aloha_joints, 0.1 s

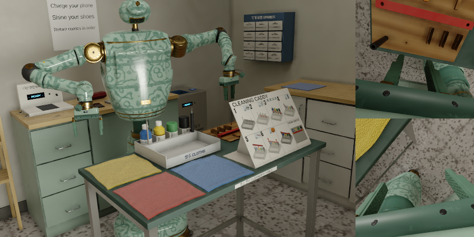R joints 13 80 -45 140 71 -87 103, 272 -332 114, 16 -4 -99, -29 -96 0, 110. L joints 60 109 -82 131 102 -76 61, 233 469 184, 1 1 -100, 26 -97 -1, 40. Torso joints 415. Base. Camera 1879 -486 610, -90 35 -27, 37 93 -5
[1.047, 1.904, -1.438, 2.279, 1.785, -1.323, 1.061, 0.36, 0.219, 1.403, -0.780, 2.437, 1.245, -1.517, 1.803, 1.00, 0.415, 0.000, 0.000, 0.000]

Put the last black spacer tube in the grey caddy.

[1.046, 1.968, -1.501, 2.200, 1.789, -1.242, 0.884, 0.36, 0.220, 1.403, -0.780, 2.438, 1.247, -1.519, 1.804, 1.00, 0.415, 0.000, 0.000, 0.000]
